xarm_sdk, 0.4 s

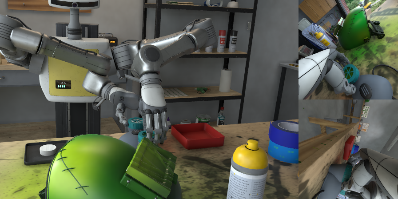R 553 245 64, 89 18 -42, -19 98 0, 54, tips 13 15 134, 25 85 135, 6 85 135, -11 79 131. L 678 270 73, -1 1 -100, -99 -12 1, 70, tips 12 -7 134, 25 -94 135, 7 -94 135, -11 -93 131. Camera 1531 144 433, -95 14 -28, 13 99 5
right.set_servo_cartesian([552.9, 245.3, 64.3, 179.6, 64.9, -169.2])
right.set_gripper_position(439)
right.move_thumb(12.8, 15.4, 133.8)
right.move_index(25.2, 85.2, 135.4)
right.move_middle(6.3, 85.2, 135.2)
right.move_ring(-11.1, 78.8, 131.4)
left.set_servo_cartesian([677.6, 269.7, 73.1, 179.5, 0.5, -83.0])
left.set_gripper_position(575)
left.move_thumb(11.5, -7.4, 133.9)
left.move_index(25.3, -93.7, 135.5)
left.move_middle(6.6, -93.8, 135.5)
left.move_ring(-11.2, -93.3, 131.4)

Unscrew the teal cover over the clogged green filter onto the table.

right.set_servo_cartesian([553.1, 245.3, 64.1, 179.8, 64.9, -169.0])
right.set_gripper_position(317)
right.move_thumb(13.8, 38.5, 129.8)
right.move_index(24.1, 71.3, 133.4)
right.move_middle(5.8, 77.6, 133.6)
right.move_ring(-11.2, 79.3, 131.4)
left.set_servo_cartesian([678.4, 270.5, 73.2, 179.8, 0.0, -125.4])
left.set_gripper_position(570)
left.move_thumb(11.5, -8.3, 133.9)
left.move_index(25.7, -93.3, 135.4)
left.move_ring(-11.2, -94.2, 131.3)
